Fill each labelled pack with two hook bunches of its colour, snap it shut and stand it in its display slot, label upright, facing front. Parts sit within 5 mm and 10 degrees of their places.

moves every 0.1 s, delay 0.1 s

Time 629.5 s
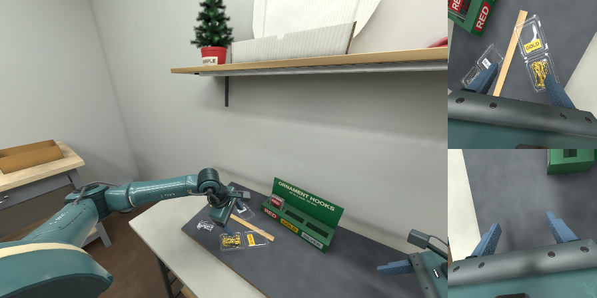C524 R594612298460587530560500580082e626567207 L508615345541590514462531413085e414570323

L479513487481474491500
L481512488483476492500
L485509491487481494500
L489506494491487496500
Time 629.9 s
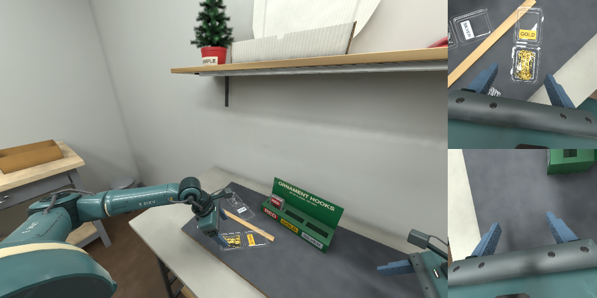C524 R594612298460587530560500580082e626567207 L498620339549587506505504400085e400570314

L495503497495494498500
hold
hold
hold
L501506500
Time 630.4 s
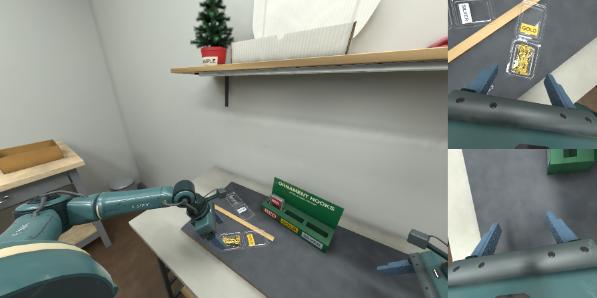C524 R594612298460587530560500580082e626567207 L497621338550587505510500401085e398569313

L502513500
L503517500
L504517500
L503517500
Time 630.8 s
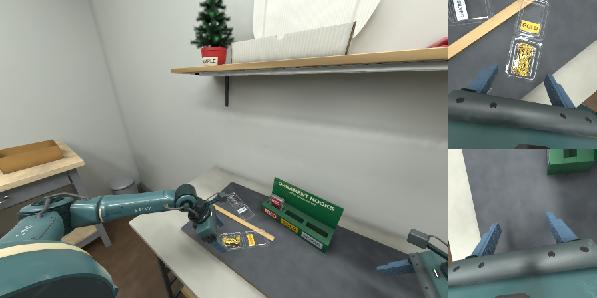C524 R594612298460587530560500580082e626567207 L498626338550587505510500401085e400572313

L503515500
L502509500
hold
hold
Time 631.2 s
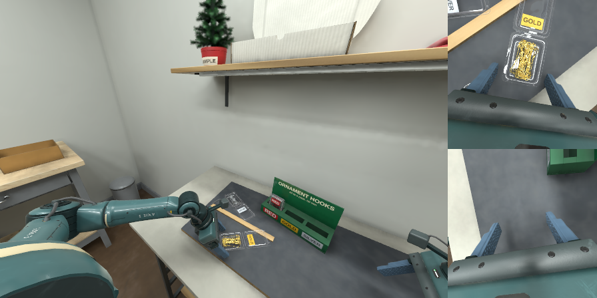C524 R594612298460587530560500580082e626567207 L499632338550587505510500400085e401574313

L499500500500500500481
hold
L500500500
hold
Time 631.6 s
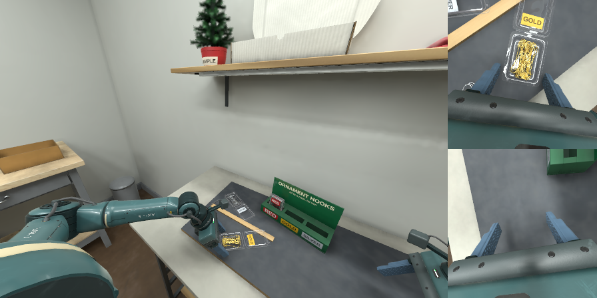C524 R594612298460587530560500580082e626567207 L499632338550587505510500401072e401574313

L500500500500500500497
hold
hold
R497504502502500503460 L501488500
R493510505504500507460 L503477499500501500500
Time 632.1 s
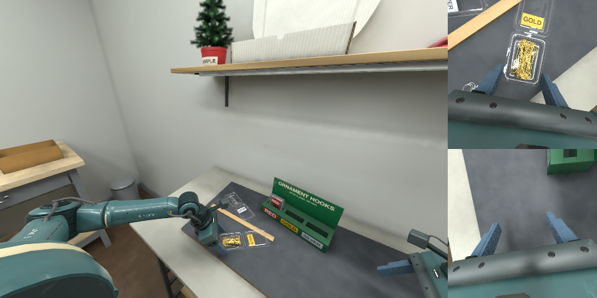C524 R594613298459586531560500580076e626567207 L499630338550587505510500401067e401574313

R489518508507500510460 L516472497500506500500
R486524509509500512461 L531472495500512500500
R488524508508501510500 L546478493500518500500
R492519506506501507500 L555486491500522500500
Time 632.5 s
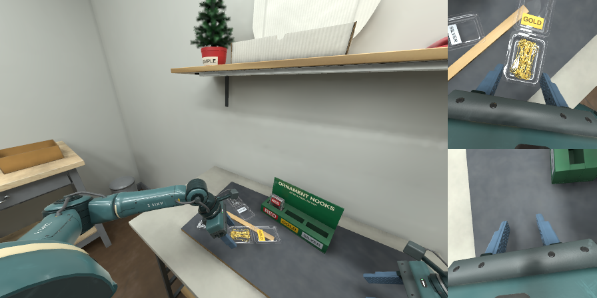C524 R589621301447575539560500580045e624572206 L508619337550587499497500400067e406574317

R496510503503500504500 L559493490500523500500
R499504501 L560498489500523500500
L559503489500523500500
L555507490500522500500
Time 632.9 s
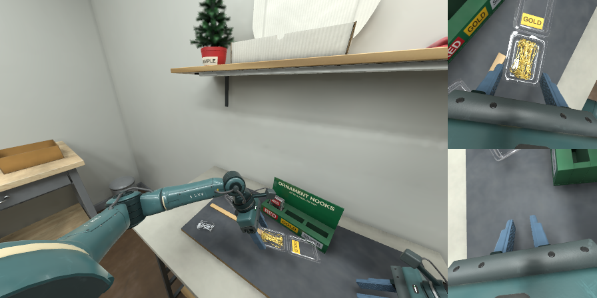C524 R588625303444571542560500580028e623575205 L534617332546587481463500407067e432579327

L546508492500519499500
L534507494500514499500
L517504497500507499500
hold
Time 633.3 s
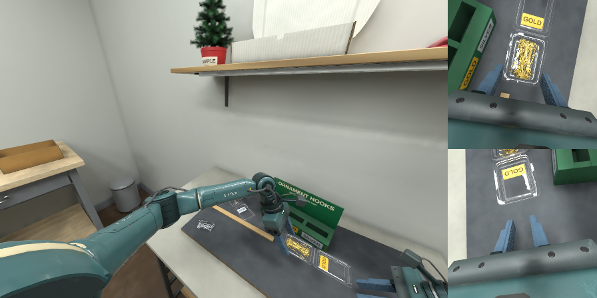C524 R588625302444571542560500580028e623575205 L552620329540586470440500420067e458579328

hold
hold
R497507504
R493513508e497507510
